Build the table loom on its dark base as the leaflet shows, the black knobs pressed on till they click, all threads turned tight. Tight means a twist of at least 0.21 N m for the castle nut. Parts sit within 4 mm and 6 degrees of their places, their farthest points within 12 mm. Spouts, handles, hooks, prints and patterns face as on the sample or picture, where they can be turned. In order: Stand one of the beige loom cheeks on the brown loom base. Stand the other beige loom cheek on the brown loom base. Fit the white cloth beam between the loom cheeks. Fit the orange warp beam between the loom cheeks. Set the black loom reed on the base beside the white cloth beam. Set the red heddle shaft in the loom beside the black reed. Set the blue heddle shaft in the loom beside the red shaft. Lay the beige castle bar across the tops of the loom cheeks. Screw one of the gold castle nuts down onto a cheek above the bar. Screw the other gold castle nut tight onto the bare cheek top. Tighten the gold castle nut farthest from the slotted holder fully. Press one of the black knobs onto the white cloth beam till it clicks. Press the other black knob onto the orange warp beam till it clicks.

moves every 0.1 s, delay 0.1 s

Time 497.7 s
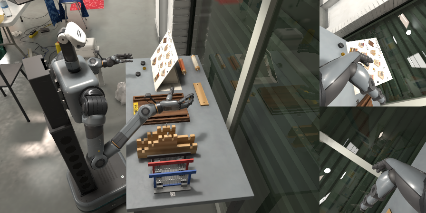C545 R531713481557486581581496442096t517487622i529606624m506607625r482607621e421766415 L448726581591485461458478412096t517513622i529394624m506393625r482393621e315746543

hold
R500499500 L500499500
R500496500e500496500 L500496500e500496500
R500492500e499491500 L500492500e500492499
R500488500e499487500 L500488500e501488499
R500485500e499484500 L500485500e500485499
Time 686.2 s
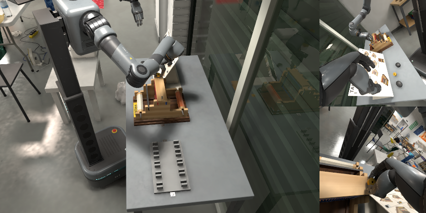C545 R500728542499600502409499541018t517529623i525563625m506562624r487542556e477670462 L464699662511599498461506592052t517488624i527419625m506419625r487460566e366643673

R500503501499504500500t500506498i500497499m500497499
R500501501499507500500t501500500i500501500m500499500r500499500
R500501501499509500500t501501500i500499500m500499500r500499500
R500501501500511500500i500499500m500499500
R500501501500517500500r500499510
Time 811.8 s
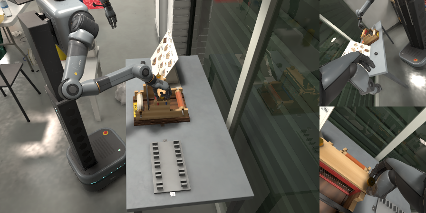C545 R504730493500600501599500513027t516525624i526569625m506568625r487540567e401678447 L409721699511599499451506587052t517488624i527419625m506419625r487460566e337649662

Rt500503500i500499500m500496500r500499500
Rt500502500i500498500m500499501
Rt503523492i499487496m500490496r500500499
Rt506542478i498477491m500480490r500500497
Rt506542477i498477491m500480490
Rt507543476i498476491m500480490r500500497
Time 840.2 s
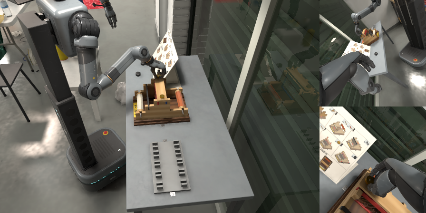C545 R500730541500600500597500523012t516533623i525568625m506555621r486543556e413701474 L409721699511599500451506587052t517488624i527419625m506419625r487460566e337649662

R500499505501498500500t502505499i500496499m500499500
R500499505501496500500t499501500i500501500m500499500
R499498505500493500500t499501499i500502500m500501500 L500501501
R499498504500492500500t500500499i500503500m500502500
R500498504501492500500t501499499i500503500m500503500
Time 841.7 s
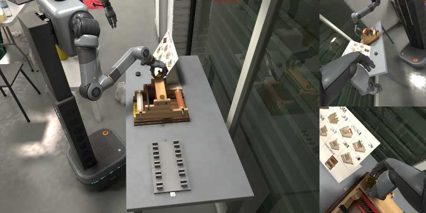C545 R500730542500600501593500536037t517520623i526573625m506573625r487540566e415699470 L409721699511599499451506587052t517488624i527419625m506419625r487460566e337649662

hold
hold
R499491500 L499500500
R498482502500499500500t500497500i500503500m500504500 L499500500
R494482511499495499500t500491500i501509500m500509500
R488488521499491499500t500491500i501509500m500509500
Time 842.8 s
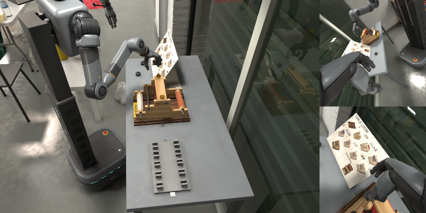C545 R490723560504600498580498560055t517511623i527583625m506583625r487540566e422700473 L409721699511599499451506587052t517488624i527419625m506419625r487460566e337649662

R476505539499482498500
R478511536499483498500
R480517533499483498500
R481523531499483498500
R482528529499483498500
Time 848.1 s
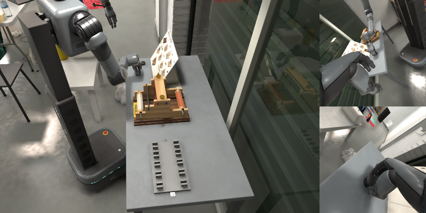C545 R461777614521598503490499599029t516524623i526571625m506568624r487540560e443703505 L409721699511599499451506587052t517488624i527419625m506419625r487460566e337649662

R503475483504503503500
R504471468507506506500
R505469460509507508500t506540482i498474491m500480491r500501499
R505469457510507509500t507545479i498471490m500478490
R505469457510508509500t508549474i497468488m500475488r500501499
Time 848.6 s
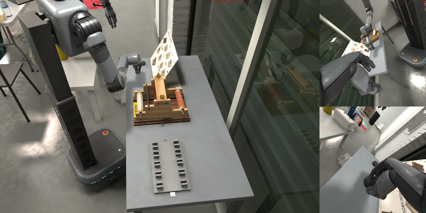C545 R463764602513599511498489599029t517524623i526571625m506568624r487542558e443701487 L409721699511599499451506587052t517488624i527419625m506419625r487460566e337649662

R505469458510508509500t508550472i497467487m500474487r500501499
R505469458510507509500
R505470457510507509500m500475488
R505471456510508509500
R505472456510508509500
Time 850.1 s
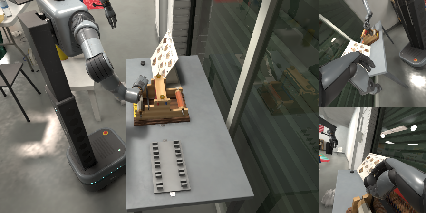C545 R470735523485572567556450566028t516525623i526571625m506568624r486543556e443640434 L409721699511599499451506587052t517488624i527419625m506419625r487460566e337649662

R506502446510507509500
R506502446510508509500
R505503446510508509500
R505503447510508509500
R505504448511508509500
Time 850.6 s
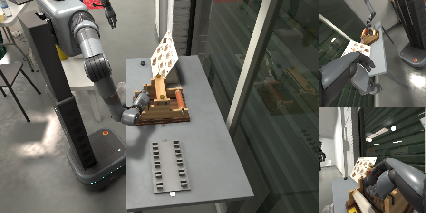C545 R473736495484555582573450547028t516525623i526571625m506568624r486543556e441640434 L409721699511599499451506587052t517488624i527419625m506419625r487460566e337649662

R504507451511508509500
R504515459510508509500
R503524468510508509500
R501536480510508509500
R500544491510508509500
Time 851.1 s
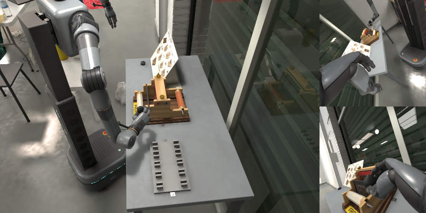C545 R475743473490535593586456526028t516525623i526571625m506568624r486543556e434655435 L409721699511599499451506587052t517488624i527419625m506419625r487460566e337649662

R499541498508507507500
R499536500506506506500
R499532501505505506500e498547540
R498523507504503504500e500532532
R499512512
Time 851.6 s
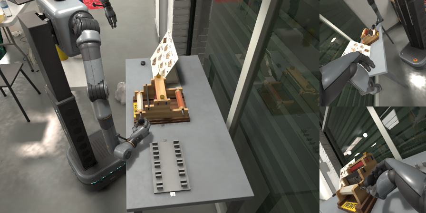C545 R475762472497521598593465510028t516525623i526571625m506568624r486543556e430685452 L409721699511599499451506587052t517488624i527419625m506419625r487460566e337649662

R499506511500501501500t509548474
R499502509t508543479i498470489m500478490
R499500506500500500500t507537485i498474492m500482493
hold
R500500501i498474491
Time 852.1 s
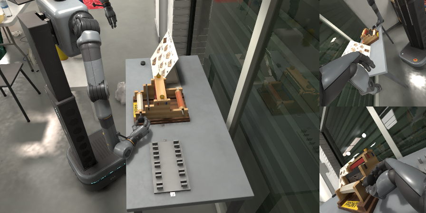C545 R474764477498519598594466509028t519525623i526572625m506567624r486543556e430687454 L409721699511599499451506587052t517488624i527419625m506419625r487460566e337649662

hold
hold
hold
R500502500502500500500t503538484
R498505500504501501500
R495507500504501502500e500521527
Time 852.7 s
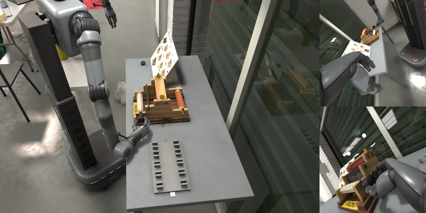C545 R474765477498519598593466509028t519524623i526571625m506567624r486543556e430689456 L409721699511599499451506587052t517488624i527419625m506419625r487460566e337649662

R498504501504500501500e504520530
R502500504503499499500t504542481i498472490m500480491e508512521
R502499502t505546477i497469489m500478490e509503508
Re506499502
Rt505540482i498473490m500481492
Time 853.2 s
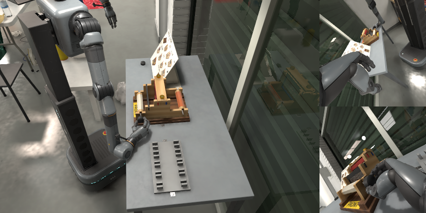C545 R474766478497513599594466507028t518525623i526571625m506567624r486543556e432696467 L409721699511599499451506587052t517488624i527419625m506419625r487460566e337649662

Rt505537485i498474492m500483493
hold
hold
hold
R500500499500501500500e504495493
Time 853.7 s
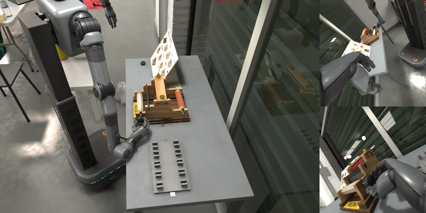C545 R474766478497513599594466507028t517525623i526571625m506567625r486543556e433696467 L409721699511599499451506587052t517488624i527419625m506419625r487460566e337649662

R500500500500502499500e507491487
R500499502500502499500e508489487
R500499505
R500499507
R499500509
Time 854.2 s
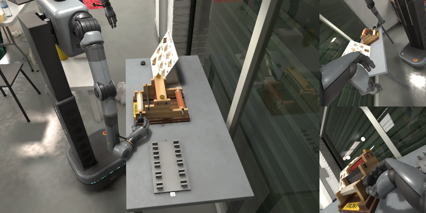C545 R474766479500513599594465504028t517524623i526571625m506567625r486543556e436692462 L409721699511599499451506587052t517488624i527419625m506419625r487460566e337649662

R499500508
R499500507t505540483i498473490m500481492
R499500504
Rt505537485i498474491m500482493
hold
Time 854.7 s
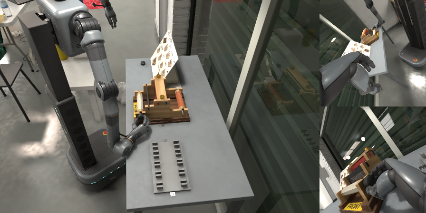C545 R474766483500513599594465504028t517525623i526571625m506567625r486543556e439689460 L409721699511599499451506587052t517488624i527419625m506419625r487460566e337649662

Rt505540483i498473491m500481492
Rt504537484i498474491m500482492
R499500503t504537485
R499500505t505540483i498473491m500481492
R499500508t506544479i498470489m500479490
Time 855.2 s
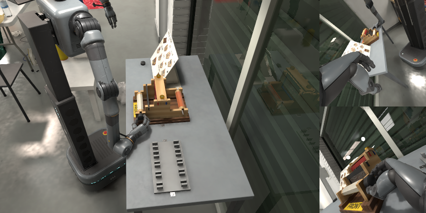C545 R474766483500513599594465504028t517525623i526571625m506567625r486543556e439689460 L409721699511599499451506587052t517488624i527419625m506419625r487460566e337649662

R498500510t507548475i497468487m500476488
R498500514t508550472i497467486m500475487
R498500517t508550473
R497500519i497468488m500474487
R497500521 L498502504
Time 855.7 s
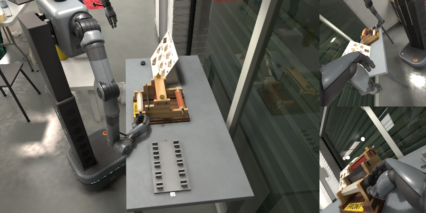C545 R474766484501513599594465504027t515525623i526570625m506567624r486543556e441687458 L409720698511599500451506587052t517488624i527419625m506419625r487460566e337649662

hold
R497501519 L498503505
R497501515
R498500510
R499501504
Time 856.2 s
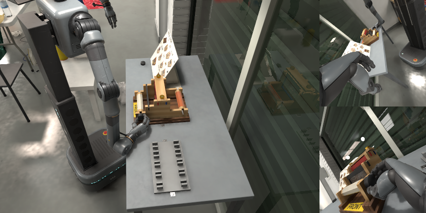C545 R474766484501513599594465504027t514525623i526570625m506567624r486543556e441687457 L409720698511599500451506587052t517488624i527419625m506419625r487460566e337649662

R499501500
R499500496 L501501501
R499500494 L502500500
R500500494t508548475i498470489m500476488 L502499499
R499500495499500500500t507542480i498473491m500479490 L502499498
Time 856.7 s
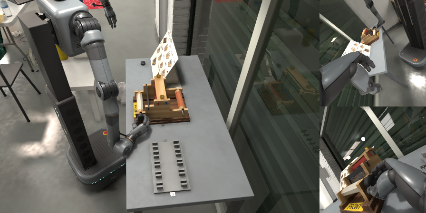C545 R474766483500512599594465504027t515525623i526571625m506567624r486543556e439689460 L408721700511599499451506587052t517488624i527419625m506419625r487460566e337649662

Rt507544478i498472490m500478489
Rt508548475i497470489m500476488
Rt506540483i498475492m500480491
R499500497t502515496i499491498m500493497
R499500499t500499500i500501500m500501500 L499499499
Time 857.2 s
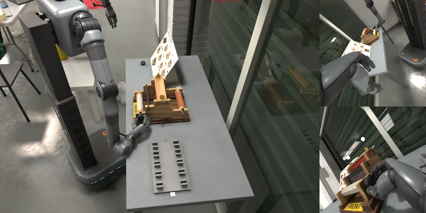C545 R474766483501513599594465504028t515525623i526571625m506567625r486543556e439689460 L409721699511599499451506587052t517488624i527419625m506419625r487460566e337649662

Rt500499500i500501500
Rt500498500i500501500m500501500 L499500500
R500500500t500498500i500501500m500501500 L498500501
Rt500494499i500504499m500504499r500499502
Rt501490500i501509499m500510499r500499505
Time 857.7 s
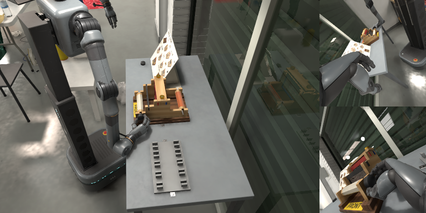C545 R473766483501513599594465504035t515522623i526575625m506571625r486543556e439689459 L409721699511599499451506587052t517488624i527419625m506419625r487460566e337649662

Rt501489500i501512499m500515499r500499505
Rt501492501i501506500m500509500r500499505
Ri500501500m500503500r500499505
Rt501499500i500498500r500499505
hold
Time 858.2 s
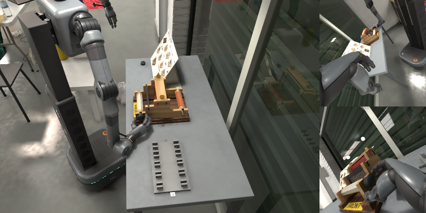C545 R473766483500513599594465504058t516510624i527584624m506584624r487541564e439689459 L409721699511599499451506587052t517488624i527419625m506419625r487460566e337649662

R500498495
R501496487
R502489482499499499500
R502478481498498498500
R502466484496497496500t500504500i500498500m500499500
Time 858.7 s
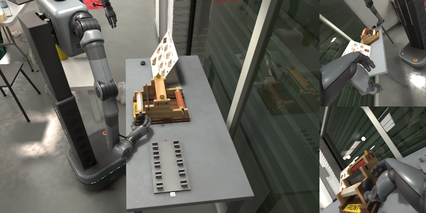C545 R474762477500514599593464506056t517510623i527583624m506583624r487540567e439687457 L409721699511599499451506587052t517488624i527419625m506419625r487460566e337649662

R502455492493495494500t501515499i499493500m500493499r500500498
R501448499492494493500t500505500i500497500m500498500r500499500
R501446502492493493500t500497500i500500501r500500501
R501447504492493492500r500500501
R501450506492493492500i500501500
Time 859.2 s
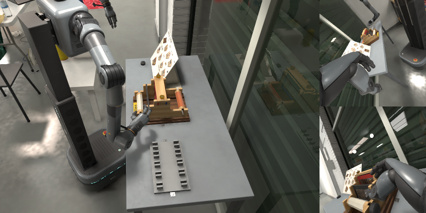C545 R474740474494527596588457518046t517517623i527580625m506580624r487540566e452655442 L409721699511599499451506587052t517488624i527419625m506419625r487460566e337649662

R503458511491493493500
R506468520492493493500
R510478531492494492500
R513488541492494492500 L500500500
R515495547492493493500
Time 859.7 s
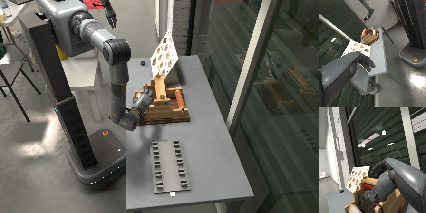C545 R478719485488546588577449538052t517512623i527581625m506581624r487540567e460628443 L409721699511599499451506587052t517488624i527419625m506419625r487460566e337649662

R516498549492493493500
R516498549491494493500
R515498549491494492500
R515498549491494492500
R515498549491495493500
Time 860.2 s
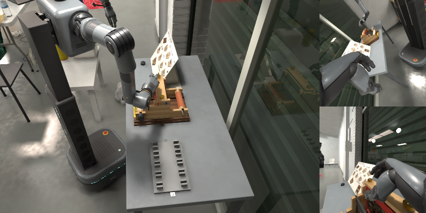C545 R487719512484562577564447556052t517512623i527581625m506581624r487540567e463620447 L409721699511599499451506587052t517488624i527419625m506419625r487460566e337649662

R515498550491495493500
R515498550491494492500
R515498549491494492500
R516498549491494492500
R515498549491494492500
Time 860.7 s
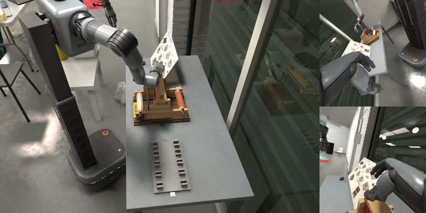C545 R495719540486576564549450571052t517512623i527581625m506581624r487540567e466622449 L409721699511599499451506587052t517488624i527419625m506419625r487460566e337649662

R515498549491495493500
R515499549491495493500
R516499549491494492500
R512499546492494492500
R507500537493495494500
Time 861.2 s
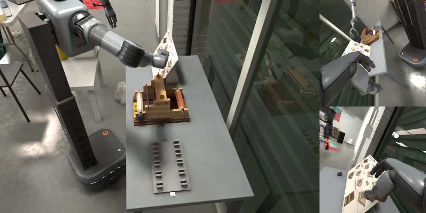C545 R504718568491587548533457584052t517512623i527581625m506581624r487540567e473637454 L409721699511599499451506587052t517488624i527419625m506419625r487460566e337649662

R506502528494497495500e493552509
R500504530494497494500e495550517
R490508536493496493500
R482511542491495492500
R474513544491494492500
